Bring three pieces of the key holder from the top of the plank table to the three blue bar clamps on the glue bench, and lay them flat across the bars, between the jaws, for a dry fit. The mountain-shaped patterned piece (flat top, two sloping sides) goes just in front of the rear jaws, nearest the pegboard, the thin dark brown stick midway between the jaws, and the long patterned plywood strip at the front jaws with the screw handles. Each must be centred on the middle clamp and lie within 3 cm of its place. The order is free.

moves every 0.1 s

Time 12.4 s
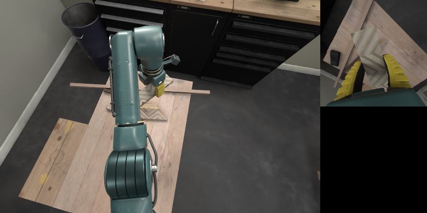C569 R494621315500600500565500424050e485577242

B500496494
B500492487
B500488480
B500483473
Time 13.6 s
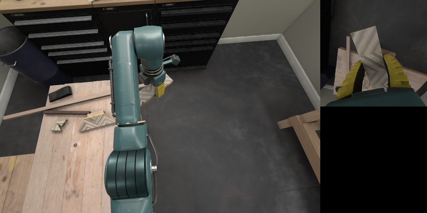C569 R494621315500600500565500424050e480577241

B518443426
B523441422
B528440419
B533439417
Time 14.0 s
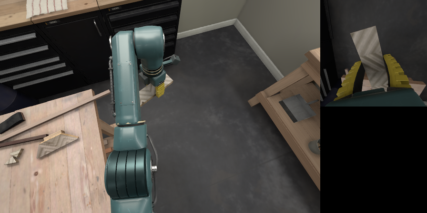C569 R494621315500600500565500424050e479577240

B538439416
B542440415
B546442414
B550445413
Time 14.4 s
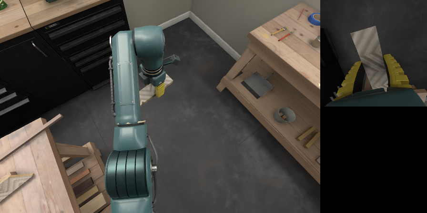C569 R494621315500600500565500424050e480577239

B554449414
B555454416
B556458417
B556464419
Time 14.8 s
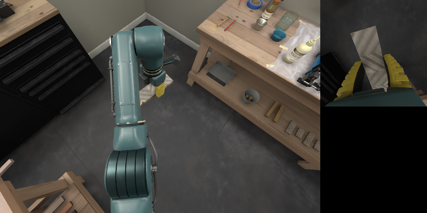C569 R494621315500600500565500424050e481577239

B555469422
B553474426
B551479429
B548484433
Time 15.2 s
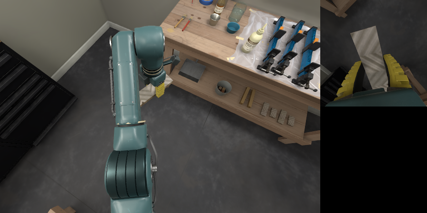C569 R494621315500600500565500424050e482577239

B544487438
B539490443
B535493448
B530496454
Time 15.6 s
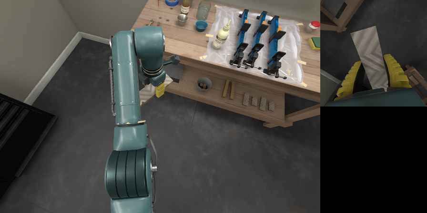C569 R494621315500600500565500424050e483577240

B526497461
B521498467
B517499473
B513500480
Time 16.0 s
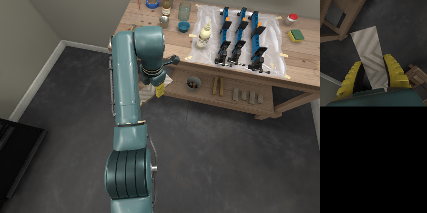C569 R494621315500600500565500424050e484577241

B508500487
B504500493
B502500496
B504500493
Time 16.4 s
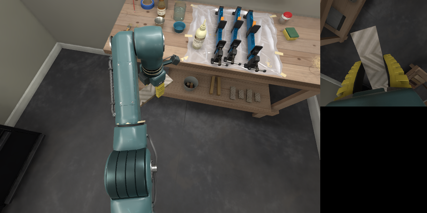C569 R494621315500600500565500424050e484577241

B508500486
B513500479
B518501472
B523502465
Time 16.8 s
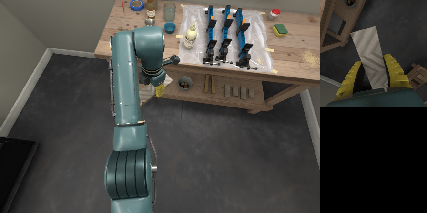C569 R494621315500600500565500424050e484577240

B527502459
B532503453
B536505447
B541507442
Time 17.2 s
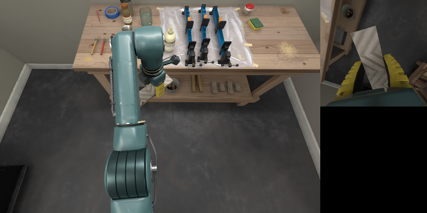C569 R494621315500600500565500424050e483577239

B545509437
B549513433
B552517429
B555521425
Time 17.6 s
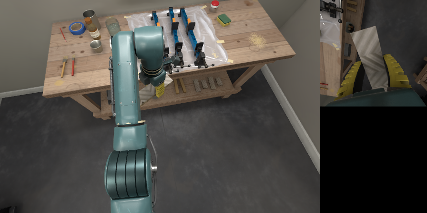C569 R494621315500600500565500424050e484577238

B558525421
B560529419
B560535417
B559540415
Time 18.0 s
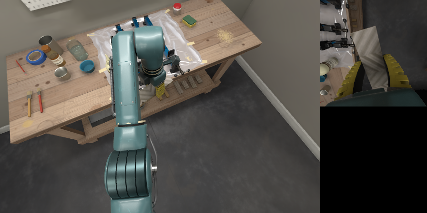C569 R494621315500600500565501424050e485577238

B558544414
B555548414
B552551414
B548553414
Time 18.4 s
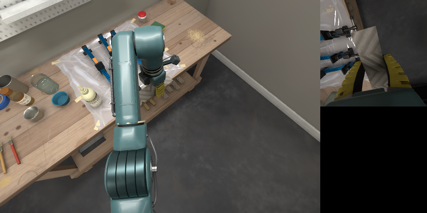C569 R494621315500600500565500424050e485577238

B543555416
B538556418
B533556420
B528555422
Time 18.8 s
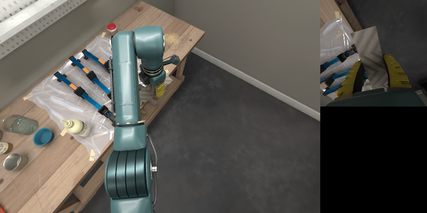C569 R494621315500600500565500424050e486577240

B523553426
B519550430
B515546434
B511542439
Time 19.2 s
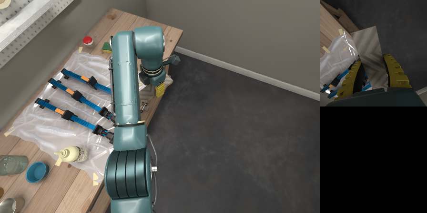C569 R494621315500600500565500424050e486577240

B508538444
B505533450
B503529455
B502525461
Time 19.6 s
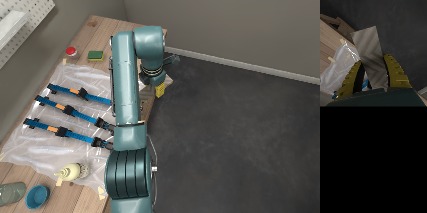C569 R494621315500600500565500424050e485577242

B501520468
B501515475
B500511481
B499507488
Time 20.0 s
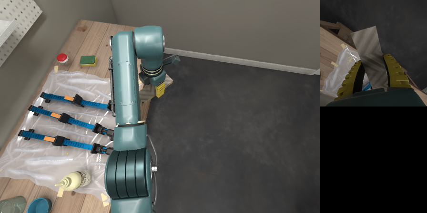C569 R494621315500600500565500424050e485577242

B500503495
hold
hold
hold
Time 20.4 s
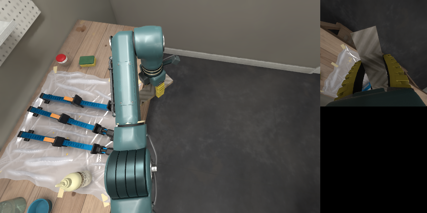C569 R494621315500600500565500424050e485577242

hold
R491501498500498500500
R480503494500496500500
R466505490500493500500
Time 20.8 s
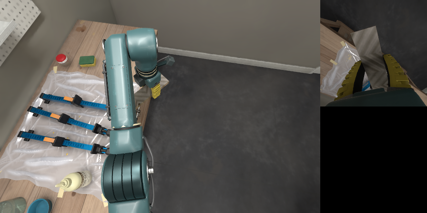C569 R489622313500600501568500426050e483578240

R458506488499491500500
R452507487499490501500
R451507487500490501500
R451507486500491501500
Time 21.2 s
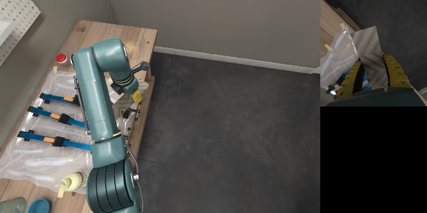C569 R468625308500600501578500437050e475582235

R451507487499491500500
R451507487499490500500
R451507487500490501500
R451508487500490501500
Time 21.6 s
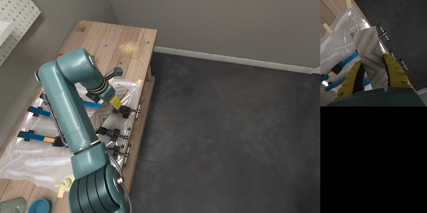C569 R447628302500600500586500449050e467583231

R451510487500490501500
R452512487500490501500
R454515487500490501500
R456520488499490500500
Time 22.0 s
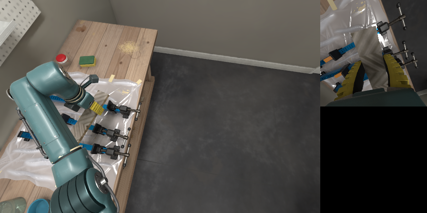C569 R427634296500600500593500462050e458584229

R460523489500490500500
R470521492500492501500
R481517494500495501500
R490509498
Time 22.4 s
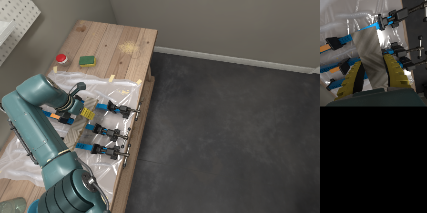C569 R415642293500600500596500472050e452585228

hold
R500499501
hold
hold
hold
